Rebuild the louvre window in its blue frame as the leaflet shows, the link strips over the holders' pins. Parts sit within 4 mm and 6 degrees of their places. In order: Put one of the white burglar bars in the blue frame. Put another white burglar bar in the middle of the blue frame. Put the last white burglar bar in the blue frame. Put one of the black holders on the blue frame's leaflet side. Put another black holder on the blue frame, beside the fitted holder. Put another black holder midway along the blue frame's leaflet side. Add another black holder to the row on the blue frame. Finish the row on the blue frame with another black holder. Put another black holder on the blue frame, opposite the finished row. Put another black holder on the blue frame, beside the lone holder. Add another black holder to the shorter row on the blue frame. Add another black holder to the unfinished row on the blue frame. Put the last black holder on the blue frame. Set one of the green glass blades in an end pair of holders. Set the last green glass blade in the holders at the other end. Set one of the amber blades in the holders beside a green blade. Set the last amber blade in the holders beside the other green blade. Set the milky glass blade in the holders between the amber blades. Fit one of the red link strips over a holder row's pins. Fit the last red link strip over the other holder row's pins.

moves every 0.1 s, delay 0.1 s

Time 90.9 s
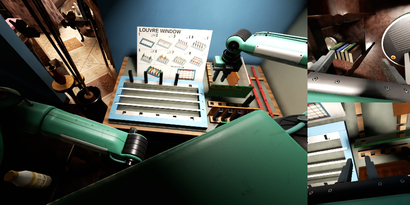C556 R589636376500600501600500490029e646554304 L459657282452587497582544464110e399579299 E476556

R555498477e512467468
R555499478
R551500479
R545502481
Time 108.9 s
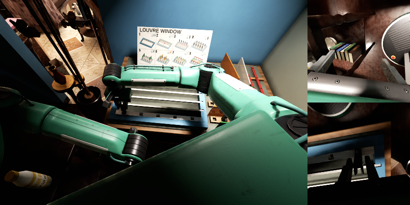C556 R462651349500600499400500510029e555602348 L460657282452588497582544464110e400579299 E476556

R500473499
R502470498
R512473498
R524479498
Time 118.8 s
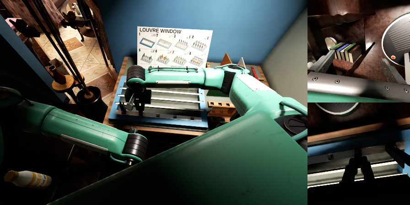C556 R484654347500600500400500510017e577602346 L460657282452587497582544464110e400579299 E476556

hold
hold
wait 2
R499491498
R499483499
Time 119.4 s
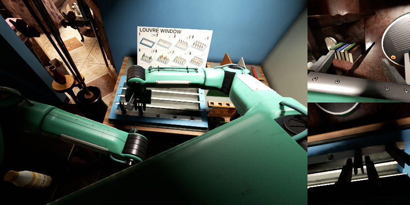C556 R484653347500600499401500510029e577602346 L460657282452587497582544464110e400579299 E476556

R500475499
R502470499
R508473498
R517479498
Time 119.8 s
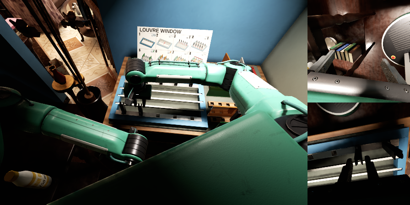C556 R485642347500600500400500510029e578597348 L460657282452587497582544464110e400579299 E476556

R532485497
R546489496
R554494495
R557497495
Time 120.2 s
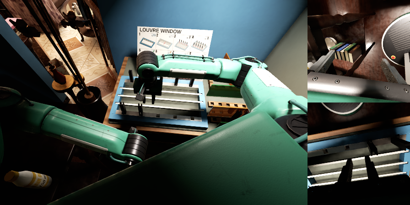C556 R501637346499600500401499510029e597592344 L460657282452588497582544464110e400579299 E476556

R557499495
R556499496
R556499495
R557499495
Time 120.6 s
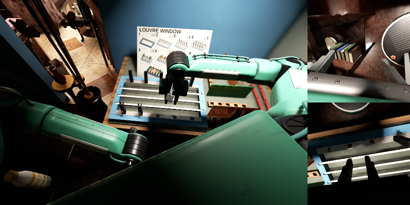C556 R526636344499600500401499510029e621582331 L460657282452587497582544464110e400579299 E476556

R557499495
R557499495
R557499495
R556499495
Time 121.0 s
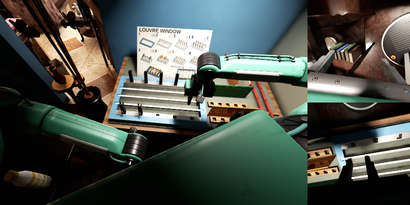C556 R552636343500600500401500510029e641564312 L459657282452587497582544464110e399579299 E476556

R556499495
R557499496
R557499496
R555499496e508462463
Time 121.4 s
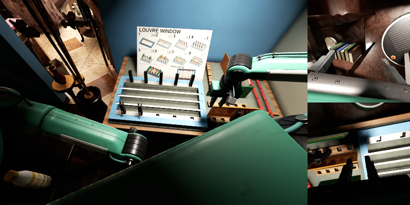C556 R577636341500600500400500510029e649542293 L459657282452587497582544464110e399579299 E476556

R551500496e504471469
R544502496e502478475
R534505496500500499500
R523506497
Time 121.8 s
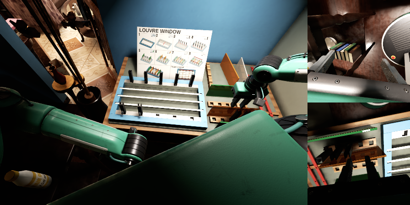C556 R598638340500600500401500510029e651531282 L459657282452587497582544464110e399579299 E476556

R512507498
R504508499
R500505499
hold
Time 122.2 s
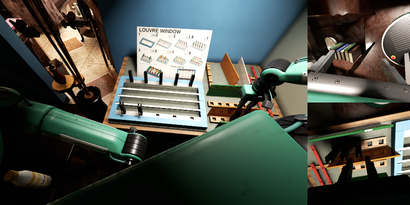C556 R603641340500600499400500510029e651531282 L459657282452587497582544464110e399579299 E476556

R499499498
hold
R499500499
R499506499
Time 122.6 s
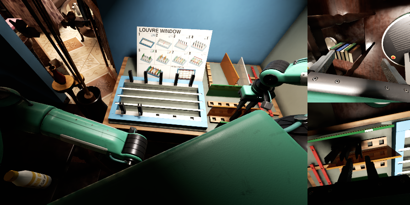C556 R603641339500600500400501510029e651531282 L459657282452587497582544464110e399579299 E476556

R499512499
R499518499
R500522499
R499522499
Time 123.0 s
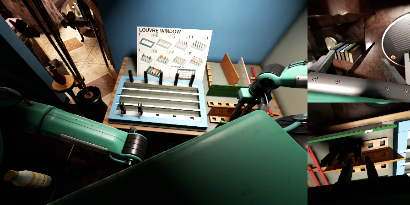C556 R603648340500600499400501510029e650535287 L459657282452587497582544464110e399579299 E476556

R499520498
R499515498
R500510499
R500505499
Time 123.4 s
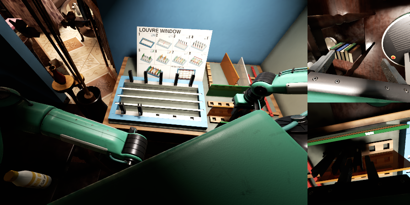C556 R603656339500600499400501510029e650539290 L459657282452587497582544464110e399579299 E476556

hold
hold
R499498498500500500471
hold
R500499499
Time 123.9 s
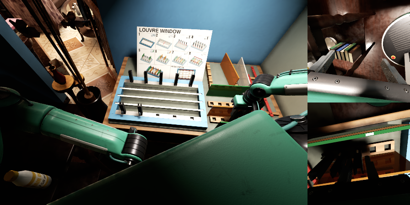C556 R603657339500600499400500510020e650539291 L459657282452587497582544464110e399579299 E476556

hold
hold
hold
R499491499
R499481499
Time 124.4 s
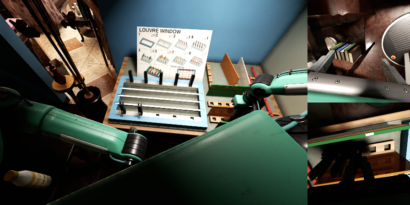C556 R603657340500600499400500510017e650538290 L459657282452587497582544464110e399579299 E476556

R499467499
R498456499e503482477
R495447498
R491443499
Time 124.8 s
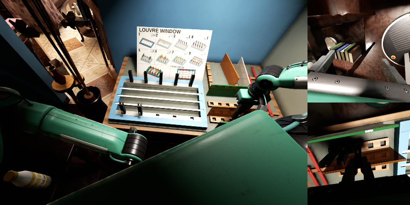C556 R602641340500600500401500510017e651530281 L459657282452587497582544464110e399579299 E476555

R485444499
R478449500
R470462501
R463476501
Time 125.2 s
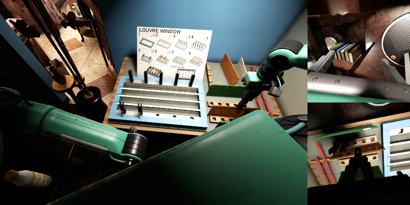C556 R595618340501600500401501510017e651527277 L459657282452587497582544464110e399579299 E476556

R454492501
R447505501
R443512502
R442514502
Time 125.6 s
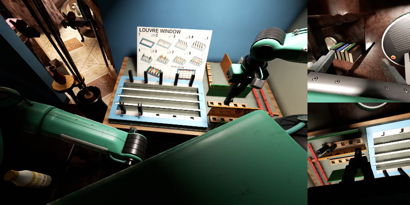C556 R571617341500600499401500510017e649544296 L459657282452587497582544464110e399579299 E476556

R443515501
R442515501501500500500e468560555
R442514501e459557552
R442513501
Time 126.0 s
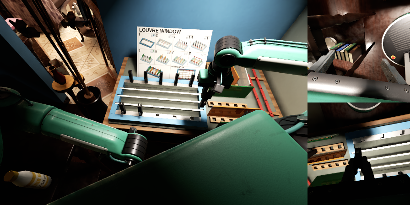C556 R546624343500600500401501510017e635570320 L459657282452587497582544464110e399579299 E476556

R443515501
R443515502
R444516501
R448518500
